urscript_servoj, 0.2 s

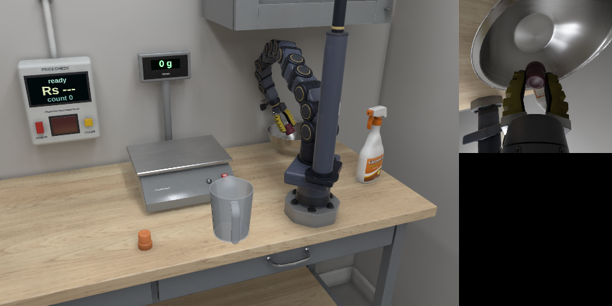R joints 38 22 9 15 -35 25 -2, 215 -401 113, -52 -4 -85, -49 -80 34, 29. Camera -245 1134 721, 38 -82 -42, -91 -42 1
servoj([0.6637, 0.3753, 0.1565, 0.2609, -0.6079, 0.4429, -0.0353])
rq_move(172)

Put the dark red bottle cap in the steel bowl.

servoj([0.6685, 0.3844, 0.2149, 0.2516, -0.5411, 0.4077, -0.1133])
rq_move(238)
